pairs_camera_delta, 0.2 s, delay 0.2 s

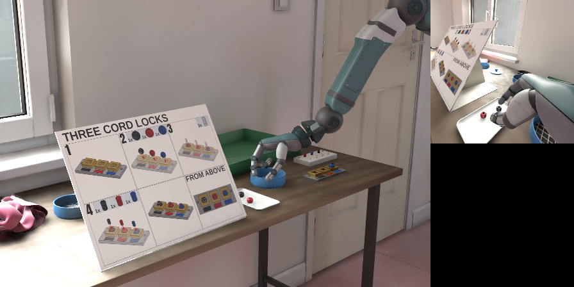R 125 81 1557, -38 89 -26, -90 -28 33, 12, tips 15 28 125, 16 66 125, 7 44 74. Base. Camera 563, 0 -96 -27

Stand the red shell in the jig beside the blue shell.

position x=-29 y=+45 z=-16 rotation rx=-14.2 ry=+7.4 rz=-0.8 grip=+1 thumb thumb_x=+0 thumb_y=+0 thumb_z=+0 index index_x=+0 index_y=+0 index_z=+0 middle middle_x=+0 middle_y=+0 middle_z=+0 | base forward=+0 left=+0 turn_left=+0.0
